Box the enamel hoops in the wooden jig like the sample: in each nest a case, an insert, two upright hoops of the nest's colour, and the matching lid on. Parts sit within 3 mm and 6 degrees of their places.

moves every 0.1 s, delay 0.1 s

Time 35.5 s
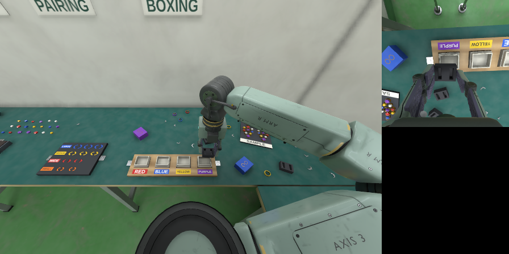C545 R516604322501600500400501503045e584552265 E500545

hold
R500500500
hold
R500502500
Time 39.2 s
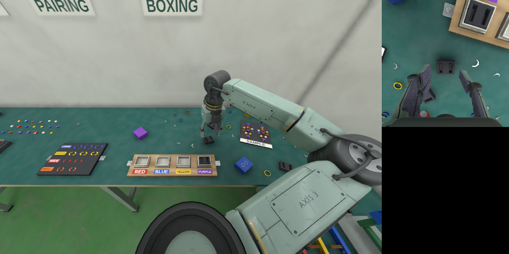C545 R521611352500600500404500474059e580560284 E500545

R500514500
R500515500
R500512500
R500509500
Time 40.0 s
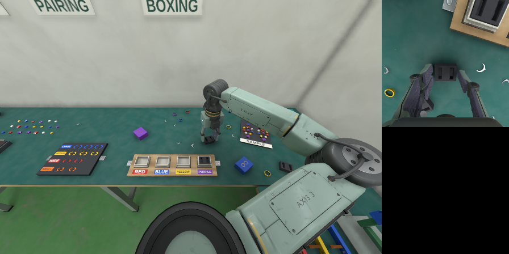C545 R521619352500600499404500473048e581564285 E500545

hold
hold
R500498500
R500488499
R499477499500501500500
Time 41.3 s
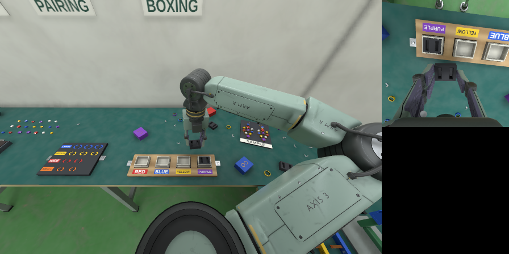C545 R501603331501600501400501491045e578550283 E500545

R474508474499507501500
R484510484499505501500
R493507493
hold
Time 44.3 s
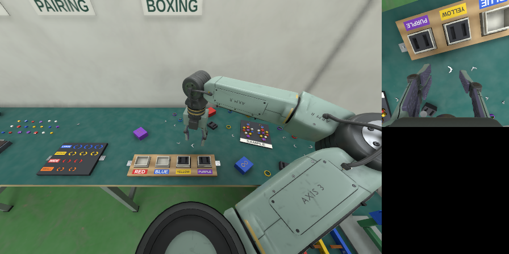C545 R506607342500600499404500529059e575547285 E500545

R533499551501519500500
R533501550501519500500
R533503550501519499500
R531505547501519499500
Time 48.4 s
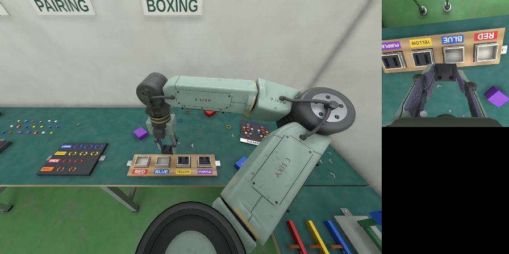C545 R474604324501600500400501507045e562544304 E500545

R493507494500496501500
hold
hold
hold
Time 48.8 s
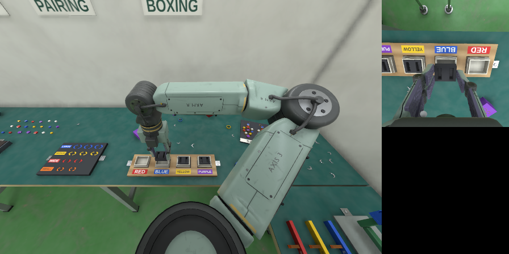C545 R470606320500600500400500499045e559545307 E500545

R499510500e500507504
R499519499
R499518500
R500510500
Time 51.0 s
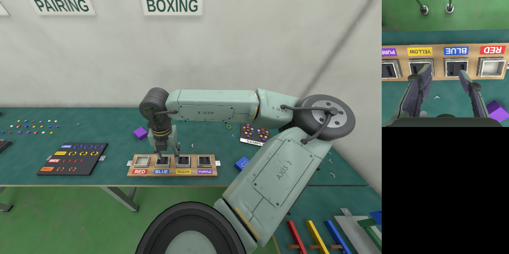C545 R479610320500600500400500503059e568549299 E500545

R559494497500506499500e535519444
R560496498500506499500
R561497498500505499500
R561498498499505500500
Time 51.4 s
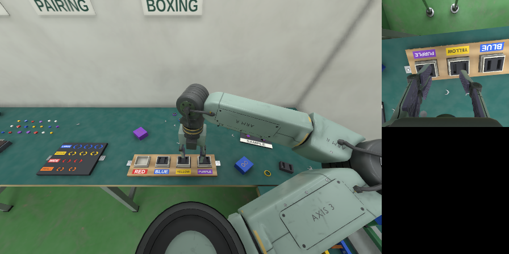C545 R504607319500600500401500511058e583556275 E500545

R559498498499505499500e510500442
R560498498500505499500e504496445
R559498498500504499500e501498451
R559500498500505499500e497494456
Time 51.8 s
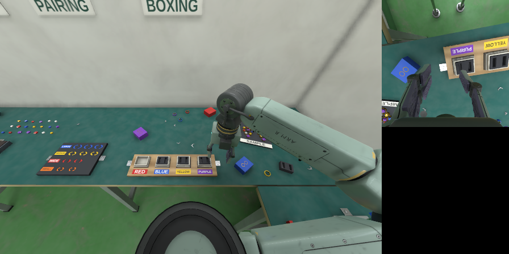C545 R530606318499600500402499518058e588560251 E500545

R560500498500505499500e495493462
R559500498500505499500e497502471
R560501498500505499500e498508478
R560502499500505499500e495494480
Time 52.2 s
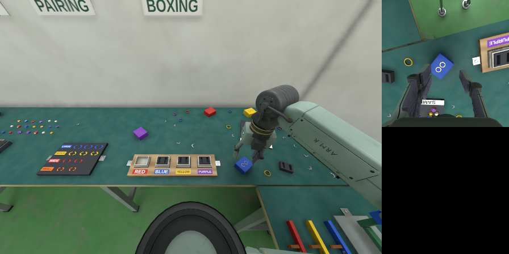C545 R555606317499600500403499525058e587560234 E500545

R559502499500505499500e494488484
R560502498500506499500
R558503498500506499500
R555504499500505499500
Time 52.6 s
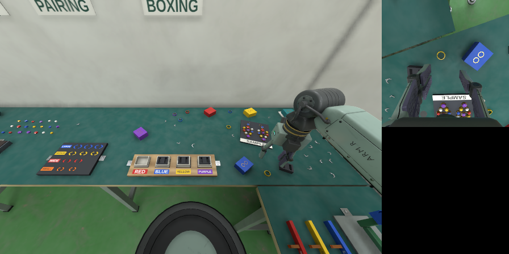C545 R580607317499600500405499533058e585558227 E500545

R544507499500504499500
R529511500500503499500
R514510501500502499500
hold
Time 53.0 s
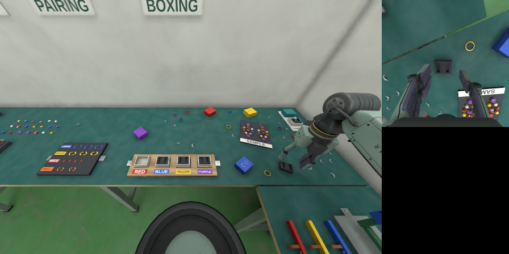C545 R598610316499600500408499538058e586561227 E500545

R500501501
hold
hold
R499507499
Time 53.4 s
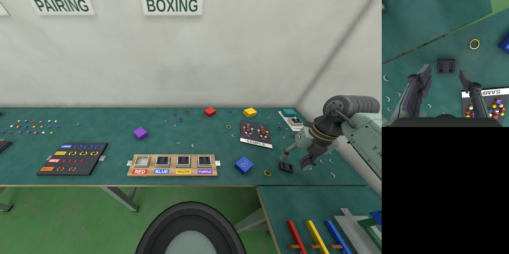C545 R600611316500600500408500539058e586561228 E500545

R498514499
R499515499
R499512500
R500509499
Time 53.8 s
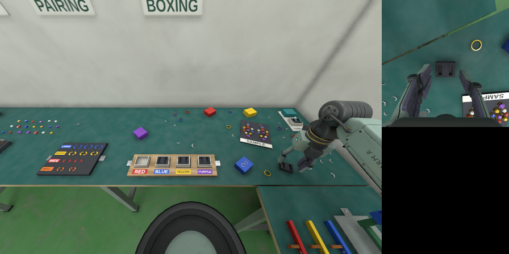C545 R599615316500600500408500539058e586563227 E500545

R500509500500500500485
R500506500
hold
hold
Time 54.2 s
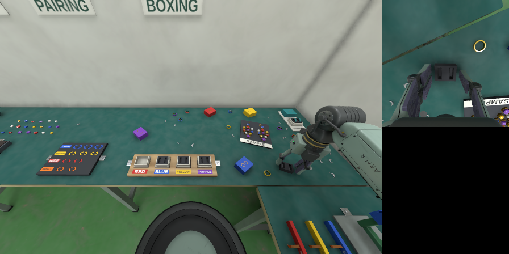C545 R599619316500600499408500539055e587565227 E500545

hold
hold
R500498500
R500487500
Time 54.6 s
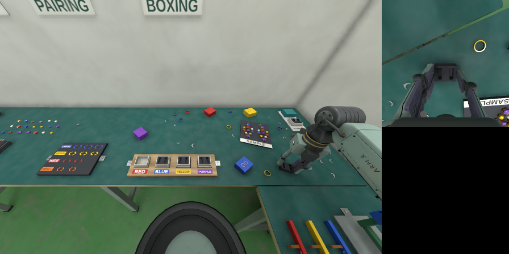C545 R599619316500600500408500539045e587565227 E500545

R499476500
R490473500
R479475501500498500500
R463483502500496500500
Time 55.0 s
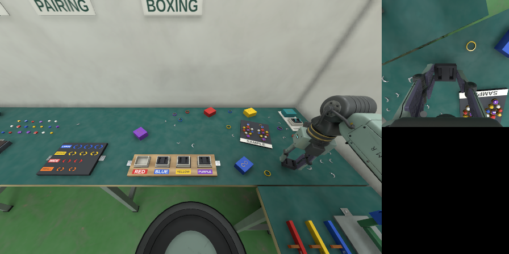C545 R596610316500600500408500539045e586561227 E500545

R447488502500495500500
R440493502500495501500
R438495502500495501500
R439496502500496501500
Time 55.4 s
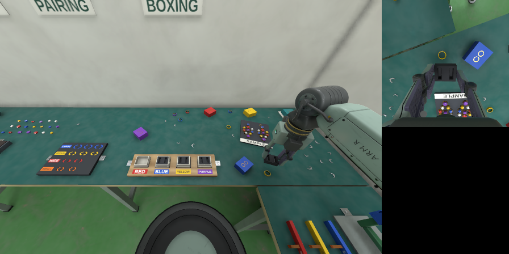C545 R574605316500600500405500532045e585556227 E500545

R437497502500496501500
R436498503500495501500
R437498503500495501500
R439498503500496501500
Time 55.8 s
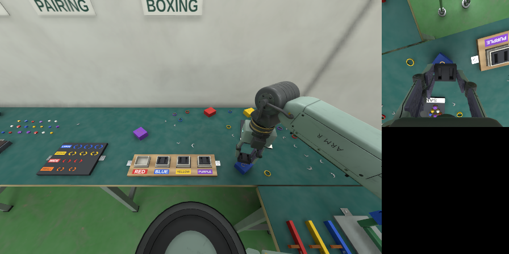C545 R548604317501600500403501526045e585551234 E500545

R438498502500496501500
R436499503500495501500e500498550
R437499503500495501500e498502557
R438500503500496501500e493500560
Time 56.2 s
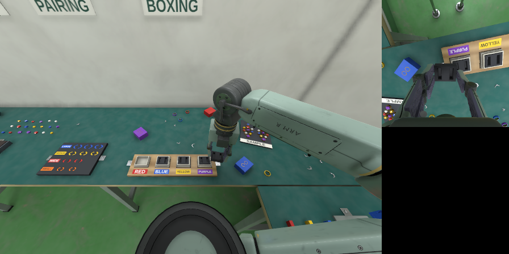C545 R522603318501600500402501519045e584546250 E500545

R437499502500496501500e487499565
R437499503500495501500e481501569
R438500503500495501500e474503570
R437501503500495501500e466503569
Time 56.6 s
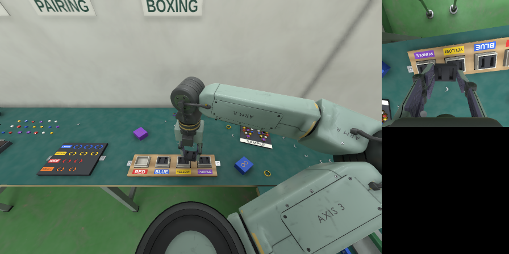C545 R495603319501600500401501513045e578545277 E500545

R437501503500496501500e459505567
R437501503500496501500e453505563
R438501503500495501500e449509558
R440502503500495501500e447504548
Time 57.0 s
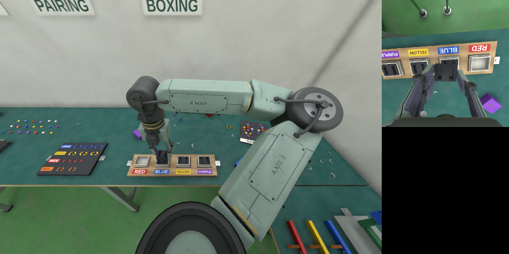C545 R469603319501600500400501506045e561546305 E500545

R446504503500495501500e450498535
R461506502501496501500e464497522
R476508502
R490506501500499501500
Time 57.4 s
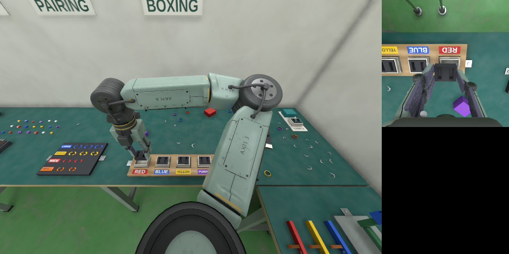C545 R449605320501600500400501500045e540546321 E500545

R497503501
hold
hold
R500510501
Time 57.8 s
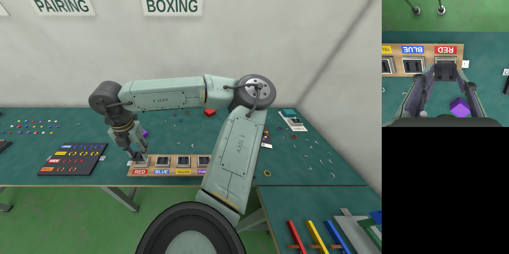C545 R448606320500600500400500499045e538547323 E500545

R500520501500499500500
R499518500
R500510500
R500506500
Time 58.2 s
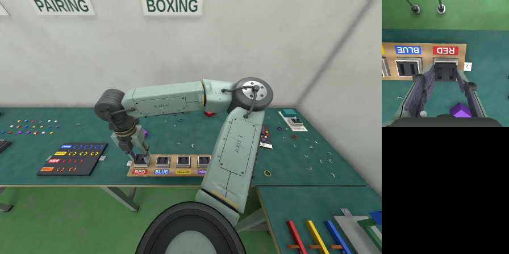C545 R447613320500600500400500498045e538549324 E500545

R500506500
R500506500
R500505500
R500503500
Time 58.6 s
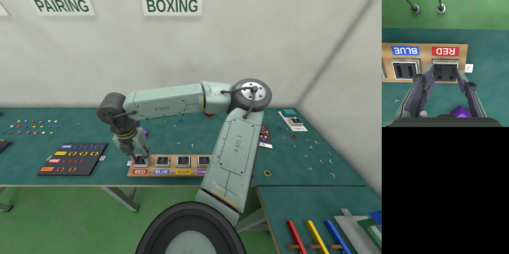C545 R447615320500600500400500498045e537550324 E500545

hold
hold
R500500500500500500508
hold
hold
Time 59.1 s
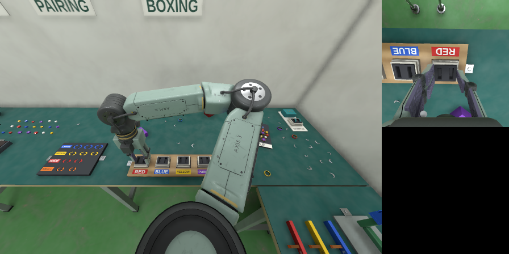C545 R447616320500600500400500498046e537550325 E500545

hold
R501499501
R502490504500498500500
R505481510500494500500
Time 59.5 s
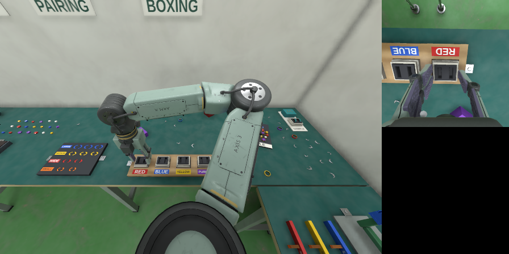C545 R447616321500600500400500498053e538550324 E500545

R513480526499487500500
R522485541497482500483
R526490549496479500500
R527493553497478499500
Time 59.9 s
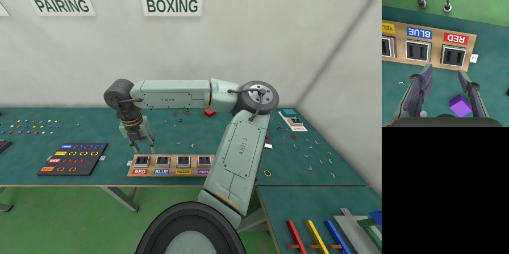C545 R453608331500600498402500482053e542552323 E500545

R527496553498478498500e505515502
R528498553498479498500e501510502
R528499554498479498500e497495500
R528499554499479498500e494492501
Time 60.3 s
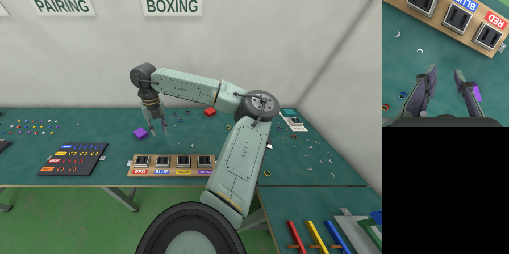C545 R464606353503600493412499452036e545557323 E500545

R528500555499478498500
R527503554499478498500
R525505551499478498500e484494507
R524506546500479497500e484493506
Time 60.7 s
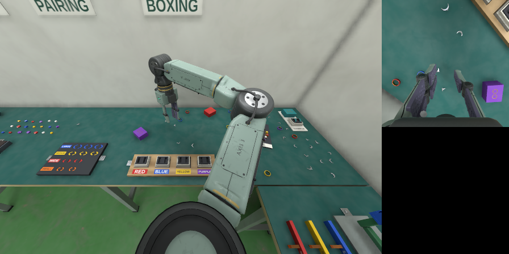C545 R476606376507599492431499428036e541557325 E500545

R517508533501484498500e488499506
R509512519501490499500
R503509508501495499500
hold
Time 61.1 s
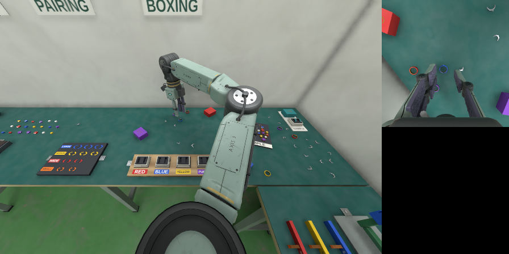C545 R483610390511599492450499414036e536557327 E500545

hold
hold
R500512501
R500523501
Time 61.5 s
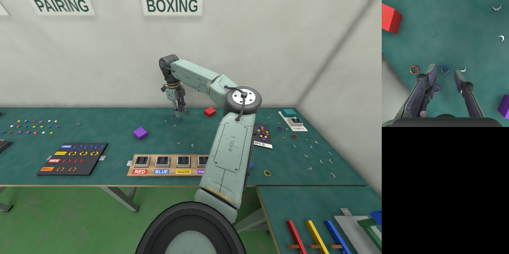C545 R483610391512599493451500413036e536557327 E500545

R500524500
R500518500
R500512500
R500507500
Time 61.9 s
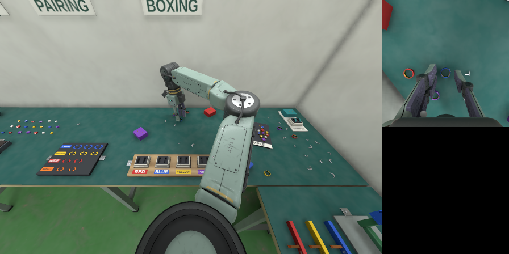C545 R483619391512599493451500413036e537561328 E500545

R500505500
R500503500500500500484
hold
hold
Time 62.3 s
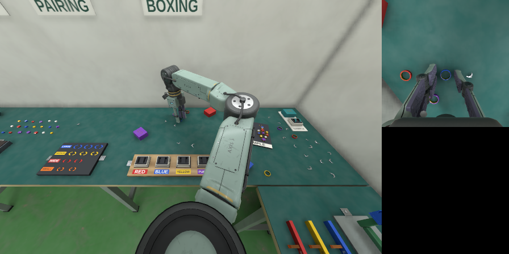C545 R483622391512599493451500413035e537562328 E500545

hold
hold
hold
R500498500
R500488500
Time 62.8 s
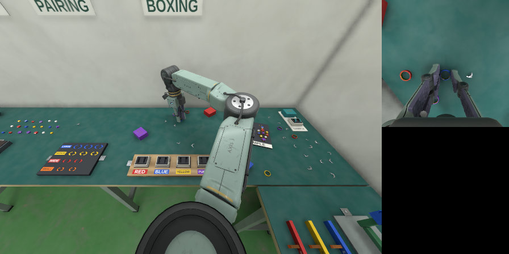C545 R483622391512599493451500413023e537562328 E500545

R500476499500499500500
R498470493500494500500
R496473484500487501500
R493480470500477501500
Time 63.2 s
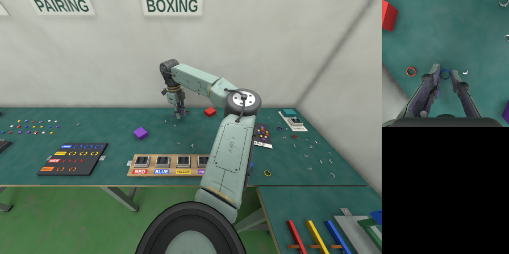C545 R483614390512599494454500411023e537558327 E500545

R491486456500468502500
R488491447500464502500
R487494442500462503500
R486496442499462503500
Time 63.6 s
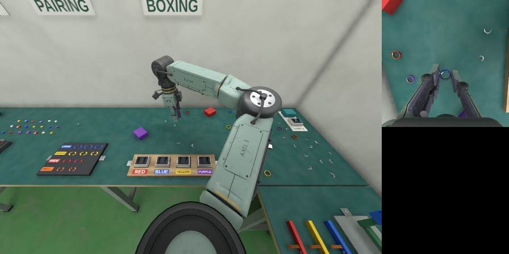C545 R479607373511599500495501400023e546554321 E500545

R486497440498462503500
R485498440497462502500
R485499440497462502500
R486500440497462502500e507506496
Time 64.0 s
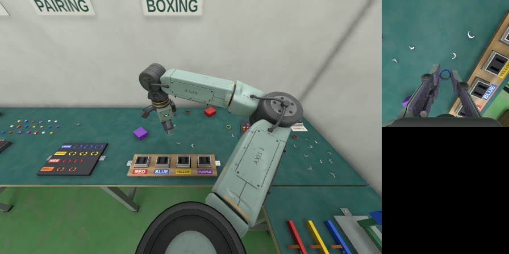C545 R473605348506600504548501412023e554555316 E500545

R486501440497462502500e504496495
R486503442497463501500e500498500
R487503443496463501500e495505506
R488505448496463501500
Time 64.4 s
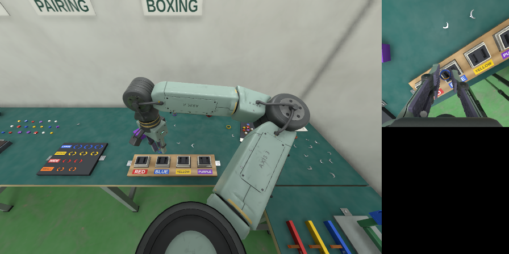C545 R468605323502600505587500451023e556555314 E500545

R489507455496466501500
R492509471497476501500
R495510484498485500500
R498507494498494500500
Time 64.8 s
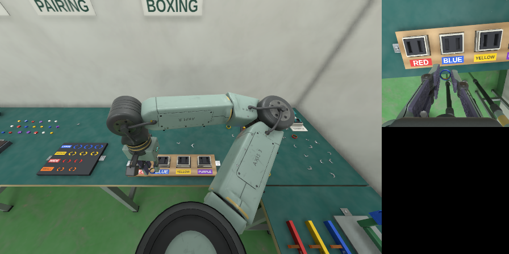C545 R464608305500600501600500495023e552559319 E500545

R499503498
hold
hold
R500509499
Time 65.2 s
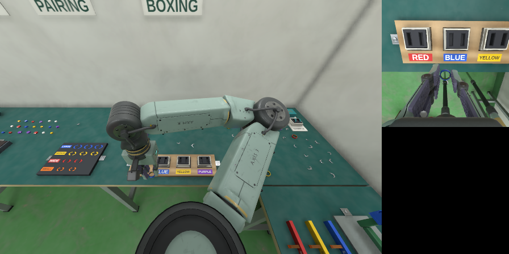C545 R463610303500600500600500501023e551561320 E500545

R499518499
R499519499
R500514499
R500510499
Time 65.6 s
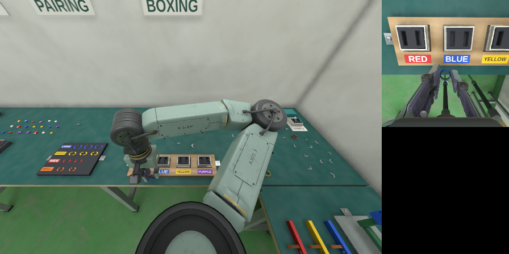C545 R463616302500600500600500500023e551564320 E500545

R500507500
R500504503
R500501505
R500498505
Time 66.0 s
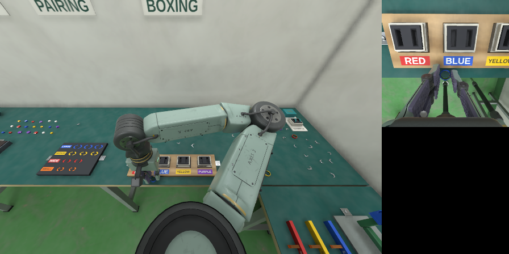C545 R463619303500600500600500500023e551565320 E500545

R500496504
R500496505
R501497506
R501498507
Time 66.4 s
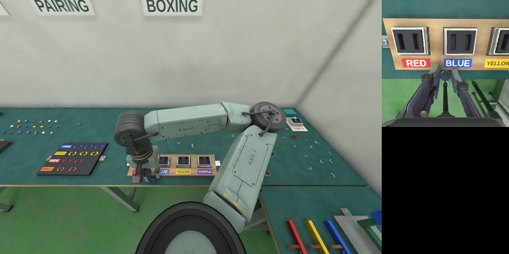C545 R463618304500600499600500500023e552565320 E500545

R500500507
R500501507
R500502506
R500501504
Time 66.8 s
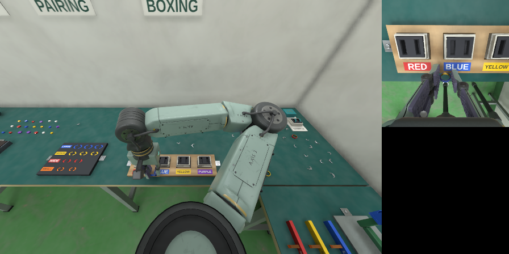C545 R463617307500600499600500500023e552565320 E500545

R500499502
R500489501
R500479501501503500500
R502479503501514500500
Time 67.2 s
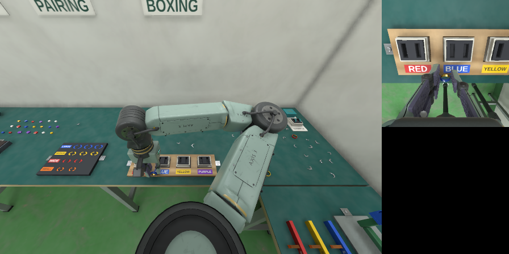C545 R463615308500600500600500500023e552564320 E500545

R503484506500525500500
R504489508499532500500
R504491510500535500500
R504494510500535500500
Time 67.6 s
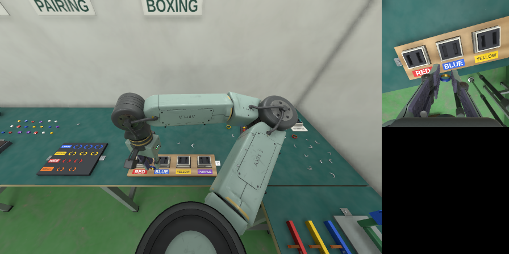C545 R464608310500600500595500469023e554557317 E500545

R504496510500535500500
R505497510500535500500
R505498510500535500500
R504499510500535500500
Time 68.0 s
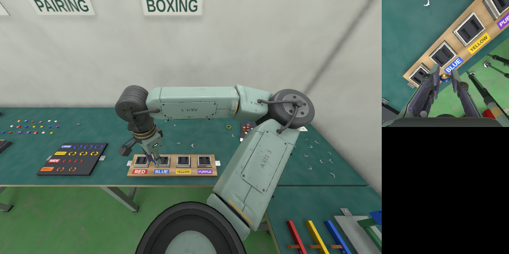C545 R466606314500600500567500426023e556550312 E500545

R504500510501535500500e503500497
R504500509501534500500e503504499
R503502507500529500500
R502504505500522500500
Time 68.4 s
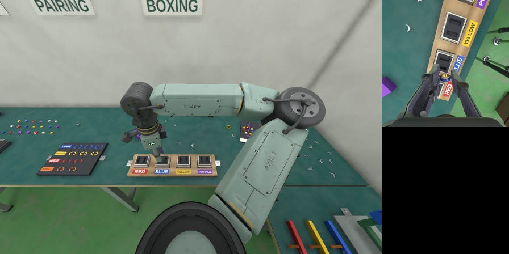C545 R468606318500600500523500403023e558548310 E500545

R501506503500512500500
R501505502500506500500
hold
hold
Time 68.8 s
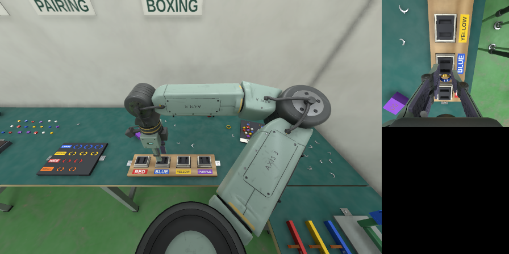C545 R468608320500600500501500400023e558547309 E500545

hold
R500509500
R500518500
R500517500
